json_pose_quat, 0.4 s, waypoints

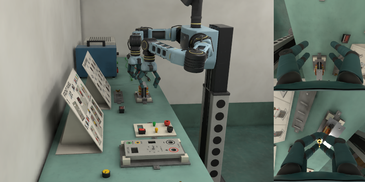R 415 8 146, 0 0 -100, -89 -46 0, 0, tips 19 -4 130, 19 5 130, -19 7 131, -19 -7 131. L 363 236 161, 0 0 -100, 100 -1 0, 55, tips 19 36 131, 19 -35 131, -19 -35 131, -19 36 131. Base. Camera 581 1778 635, -9 -95 -31, -100 10 1
{"right": {"position": [0.415, 0.008, 0.146], "rotation": [0.001, 0.855, -0.518, 0.000], "gripper": 0.000, "thumb": [0.019, -0.004, 0.130], "index": [0.019, 0.005, 0.130], "middle": [-0.019, 0.007, 0.131], "ring": [-0.019, -0.007, 0.131]}, "left": {"position": [0.363, 0.236, 0.161], "rotation": [0.001, 0.709, 0.705, 0.001], "gripper": 0.055, "thumb": [0.019, 0.036, 0.131], "index": [0.019, -0.035, 0.131], "middle": [-0.019, -0.035, 0.131], "ring": [-0.019, 0.036, 0.131]}, "base": [0.000, 0.000, 0.000]}

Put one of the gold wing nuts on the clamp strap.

{"right": {"position": [0.390, 0.030, 0.148], "rotation": [-0.002, 0.923, -0.386, -0.002], "thumb": [0.019, 0.003, 0.126], "index": [0.019, -0.006, 0.125], "middle": [-0.019, -0.004, 0.125], "ring": [-0.019, 0.004, 0.125]}, "left": {"gripper": 0.056, "index": [0.019, -0.036, 0.131], "middle": [-0.019, -0.036, 0.131]}}
